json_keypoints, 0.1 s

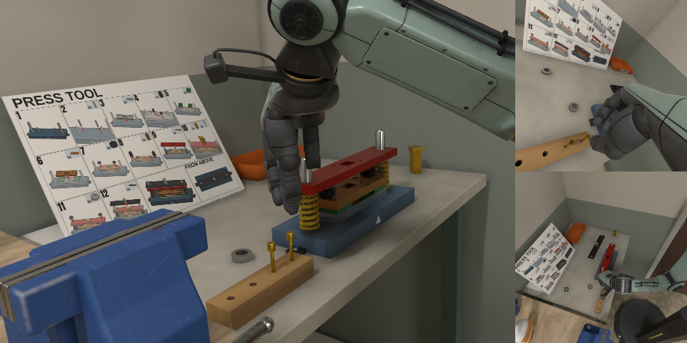R 240 345 120, 0 0 -100, 100 6 0, 18, tips 20 38 148, 31 75 150, 8 75 149, -13 48 80. Base. Camera -358 383 306, 97 0 -24, -2 -100 -8
{"arm": {"points": [240.1, 345.2, 240.1, 221.7, 344.0, 120.0, 259.3, 346.3, 120.1], "thumb": [19.6, 38.1, 148.3], "index": [30.5, 74.9, 149.8], "middle": [8.3, 74.9, 149.4], "ring": [-13.4, 48.4, 79.5]}, "base": [0.0, 0.0, 0.000]}

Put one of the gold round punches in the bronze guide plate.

{"arm": {"points": [240.7, 345.1, 237.5, 221.3, 344.1, 117.5, 259.3, 346.6, 117.4], "thumb": [19.6, 37.9, 148.4], "index": [30.6, 75.1, 149.8], "middle": [8.3, 75.1, 149.5], "ring": [-13.4, 48.9, 79.4]}}
